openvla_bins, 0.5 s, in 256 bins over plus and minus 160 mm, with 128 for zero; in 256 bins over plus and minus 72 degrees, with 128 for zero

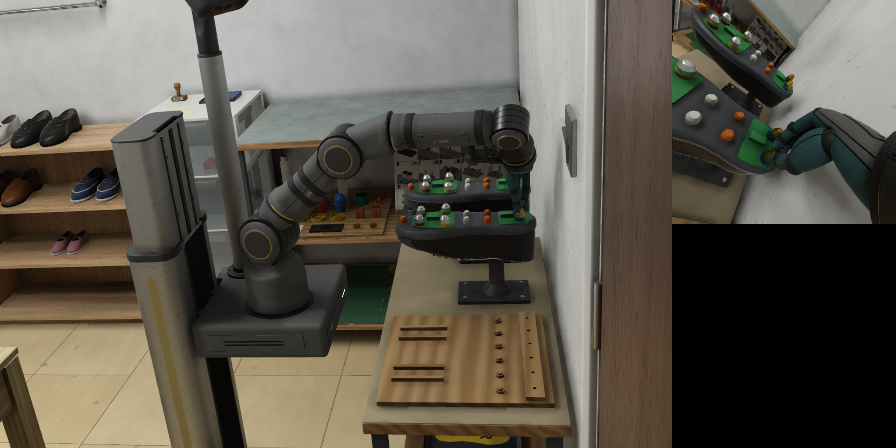R 356 -38 1536, 11 92 38, 42 -39 82, 3, tips 13 29 104, 19 44 104, 5 47 104. Base. Camera 790, -11 -92 -38

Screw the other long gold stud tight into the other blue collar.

128 128 128 128 127 127 19 129 121 130 129 132 129 128 132 130 128 128 128
